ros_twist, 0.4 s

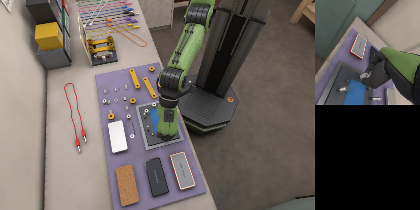R 707 -30 60, 11 -17 -98, 84 54 0, 4, tips 15 33 124, 16 59 126, 6 44 66, -10 42 59. Base. Camera 953 80 728, -44 -25 -86, -50 87 1

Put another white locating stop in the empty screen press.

twist: {linear: {x: 0.000, y: -0.001, z: -0.009}, angular: {x: 0.00, y: 0.00, z: 0.00}}
gripper: {position: 0.000}
thumb: {thumb_x: 0.000, thumb_y: 0.000, thumb_z: 0.000}
index: {index_x: 0.000, index_y: 0.000, index_z: 0.000}
middle: {middle_x: 0.000, middle_y: 0.000, middle_z: 0.000}
ring: {ring_x: 0.000, ring_y: 0.000, ring_z: 0.000}
cmd_vel: {linear: {x: 0.000, y: 0.000}, angular: {z: 0.000}}
